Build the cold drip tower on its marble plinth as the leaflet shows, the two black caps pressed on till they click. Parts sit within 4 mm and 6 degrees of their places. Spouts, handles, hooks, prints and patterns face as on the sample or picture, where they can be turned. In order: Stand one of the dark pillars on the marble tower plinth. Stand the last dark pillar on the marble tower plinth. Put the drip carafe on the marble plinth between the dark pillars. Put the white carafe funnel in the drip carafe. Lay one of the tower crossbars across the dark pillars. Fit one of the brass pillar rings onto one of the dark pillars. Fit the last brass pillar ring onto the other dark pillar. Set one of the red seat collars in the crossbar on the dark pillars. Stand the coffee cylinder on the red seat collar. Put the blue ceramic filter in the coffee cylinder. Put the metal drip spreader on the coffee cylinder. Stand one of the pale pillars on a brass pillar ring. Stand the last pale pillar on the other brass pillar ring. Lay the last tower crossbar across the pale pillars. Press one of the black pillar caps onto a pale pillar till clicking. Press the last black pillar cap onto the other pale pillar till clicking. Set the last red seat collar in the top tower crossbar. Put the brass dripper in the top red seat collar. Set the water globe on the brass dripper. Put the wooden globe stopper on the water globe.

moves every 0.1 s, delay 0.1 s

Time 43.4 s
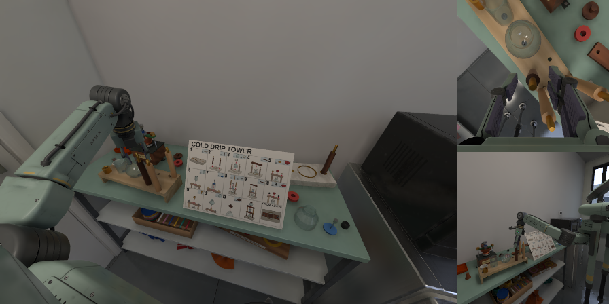C535 R414587365485597521583500556050e426560268

R500520500
R500514500
R500507500
hold
hold
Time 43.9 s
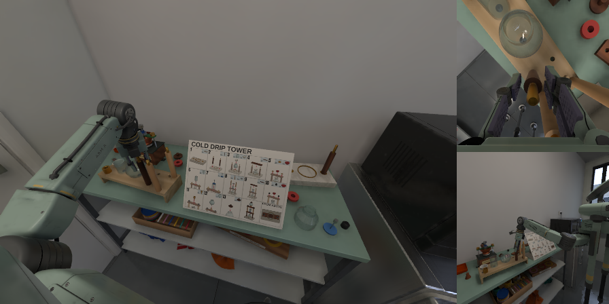C535 R414596365485597521583500556038e424565266

R500500500500501500472
hold
hold
hold
hold
hold
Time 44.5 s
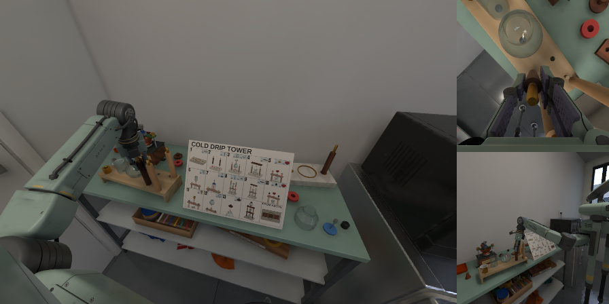C535 R414597365486597522583500555024e424566266

hold
hold
R500499500
R500492500
R500483500
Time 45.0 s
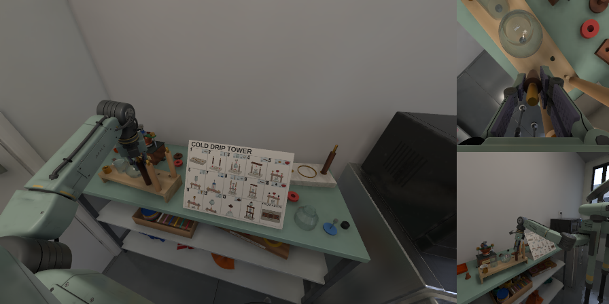C535 R414596365486597522583500555023e424566266

R501477501e504485504
R501472501e505482505
R504466502501501500500e506480506
R510460503502503501500e507480506
R519456501502506502500e507480504
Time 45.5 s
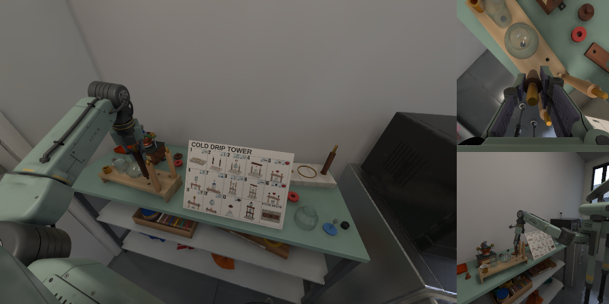C535 R415582366486596523584500554023e426559268

R528455499503508502500e507478501
R534458496503510502500e506480498
R538462496503511501500e506483498
R541465499504510501500e506485501
R544467503504509501500e508485506
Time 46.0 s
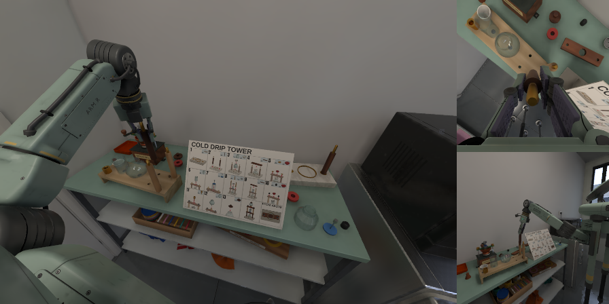C535 R431560365487594530592500540023e430548269

R544470511504507502500e512484513
R543474520504504502500e516488524
R542479529504500501500e520494535
R539484534504497501500e523498541
R540490537503495501500
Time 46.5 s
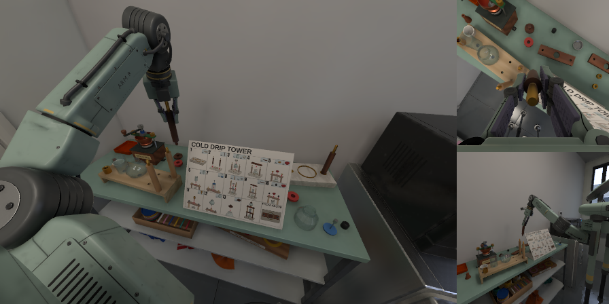C535 R454547375487592538594500533023e437542278

R540496536502493501500
R543502533501492500500
R545508528501492500500
R548513520500493500500e527497524
R551516514500493500500e526498522
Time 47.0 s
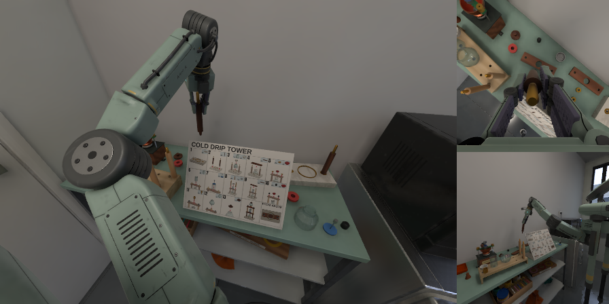C535 R477547391481591537589500545023e453539298

R550517508499494499500e523501520
R551519505498495498500e523504520
R552521502498495498500e523505519
R550521499498495499500e523506518
R551521498498496498500e524506518
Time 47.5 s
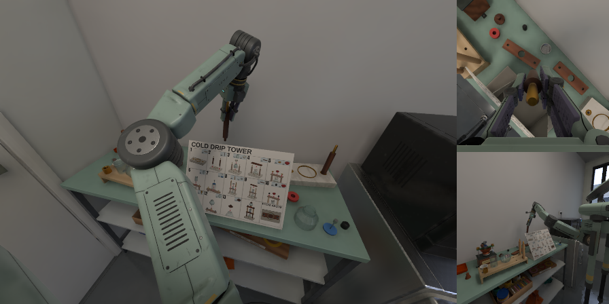C535 R500556395479592533584500554023e466540309

R550521498498496498500e525506517
R552522498498496498500e528507517
R551522498498496498500e530509517
R550521498498497498500e532509516
R550521499498497498500e533508514
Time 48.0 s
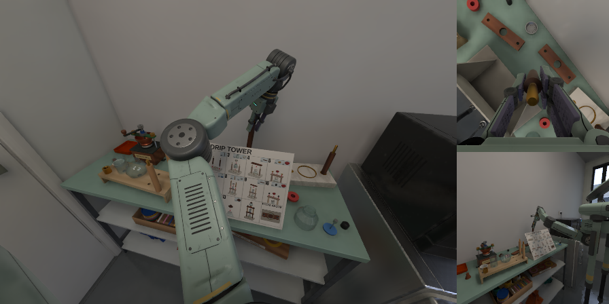C535 R530568394479594527579500561023e480543318

R551521500498496498500e536508513
R552522500498496498500
R550522501499496498500
R550523502499496498500
R550524503499496499500
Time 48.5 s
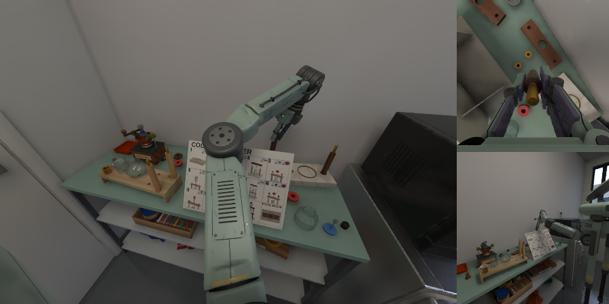C535 R554579394480595523575500566023e500549325

R548525503499496499500e545511503
R545526502499497498500e541511501
R539524502499497498500
R528521501
R517514501500499499500
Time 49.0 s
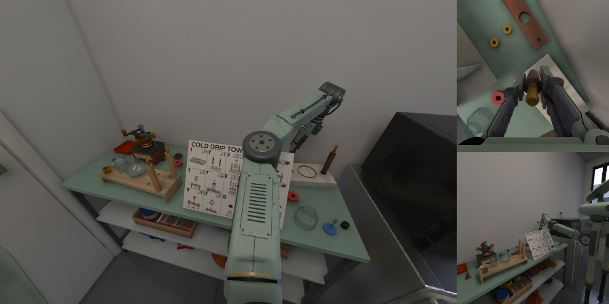C535 R580593395481597518570501571023e523555327

R507507500
R502502500
hold
R500499500
hold
R500502500
R499505500
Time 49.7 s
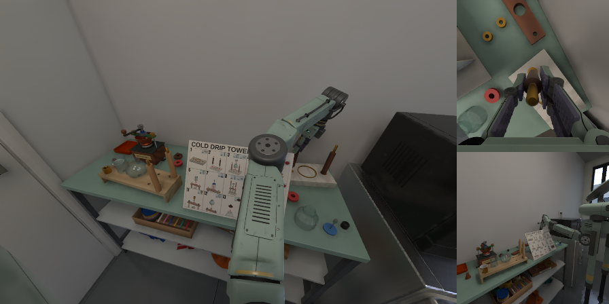C535 R583596395482597518570500571023e527557327

R499508500
R500509500
R500512500
R500514500
R500516501
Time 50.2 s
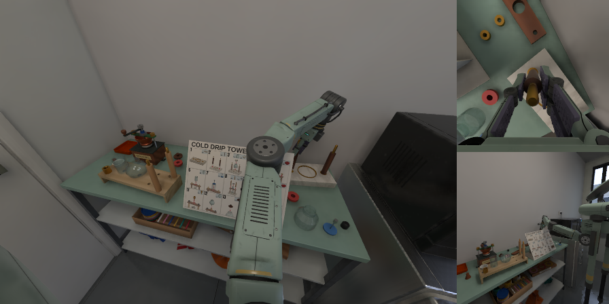C535 R583599395482597518570500571023e526560328

R500519501
R500518501
R500516501
R500516502
R500516502
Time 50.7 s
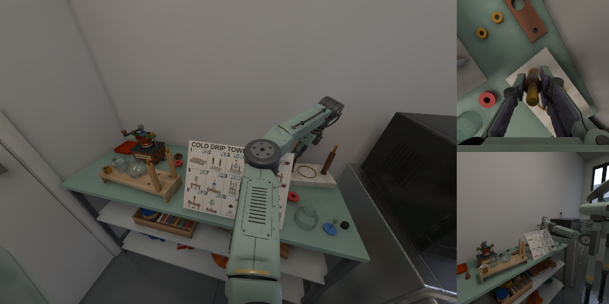C535 R583604395482597518570500571023e525562329

R501517502
hold
hold
R500508501500500500500e495498500
R499502500500500500517
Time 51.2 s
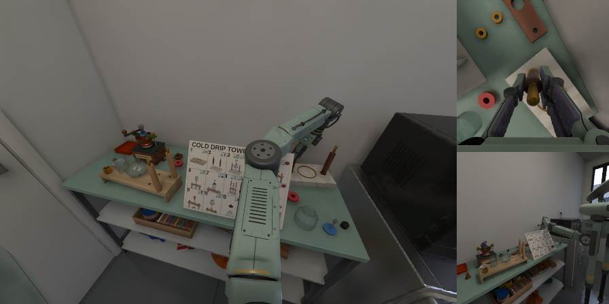C535 R583604396482597519570500571023e525563329

R499500500
hold
hold
hold
hold
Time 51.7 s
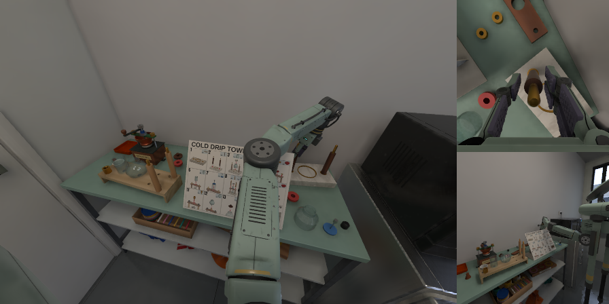C535 R582604395482597519570500571040e524561328

R500498500
R500491500
R500483500
R501473500
R501468500
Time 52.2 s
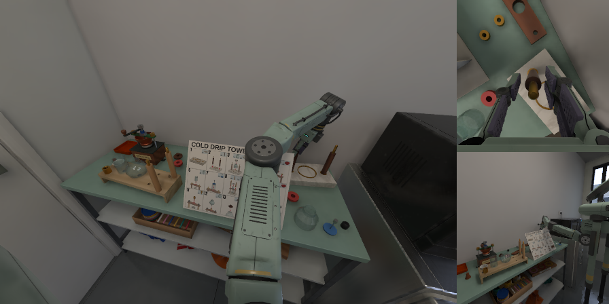C535 R582600395482597519570499571040e525559328

R500465500
R499466500
R500470500
R500476499
R499485493
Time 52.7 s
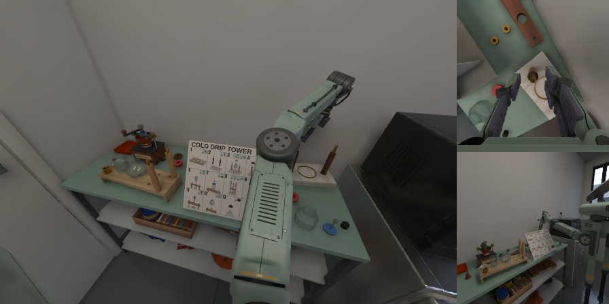C535 R582582395482597518570499571040e531552324

R499494485500499501500e486494501
R498503473500497500500e472497506
R497510462500496500540e463502507
R495515454500495500540e461501506
R495518450499495500540e464497502
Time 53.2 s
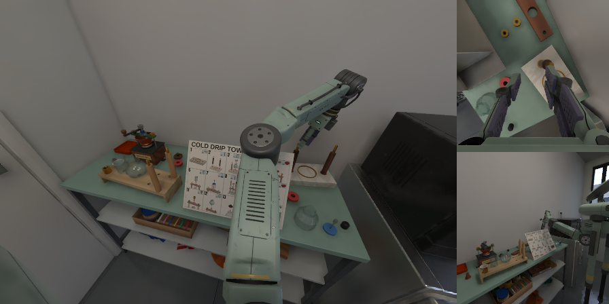C535 R582582382481596519567499574041e522549325

R495520448498495500538e469499501
R495522448498495500500e474502501
R496522449499495499500e478495498
R496523449499495500500e481492496
R495523448498495500500e485497498
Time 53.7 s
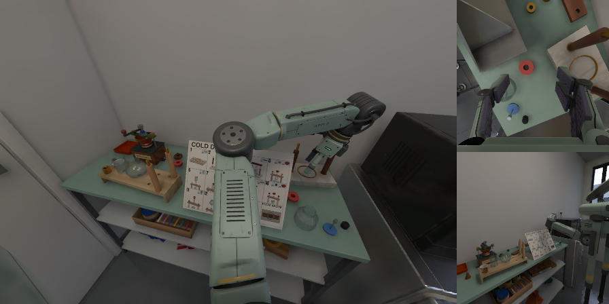C535 R579593355479596517561499580080e505548325

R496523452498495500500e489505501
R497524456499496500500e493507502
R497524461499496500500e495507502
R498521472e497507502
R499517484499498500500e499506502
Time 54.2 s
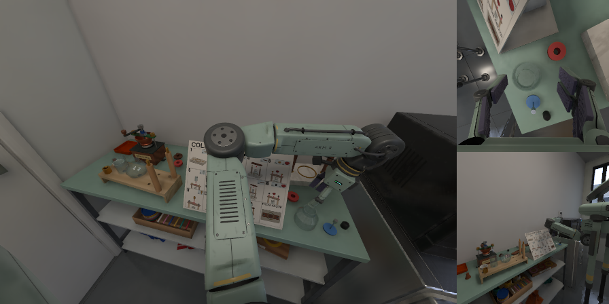C535 R577605332478596515555499584081e500549325

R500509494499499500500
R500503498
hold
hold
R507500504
